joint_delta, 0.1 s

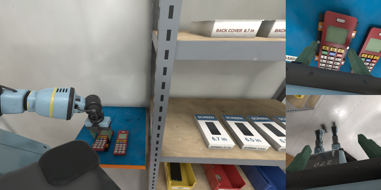R joints 121 31 -52 129 -52 115 -70, 264 -141 358, 0 0 -100, 0 -100 0, 110. L joints 43 95 -45 118 -96 69 -117, 331 483 40, 0 0 -100, 59 -80 1, 73. Torso joints 459. Base. Head 39 32. Camera 151 57 548, 66 54 -52, 63 -78 0

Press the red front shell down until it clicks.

R500500500500500500500500 L500500500500501500500512 B500500500
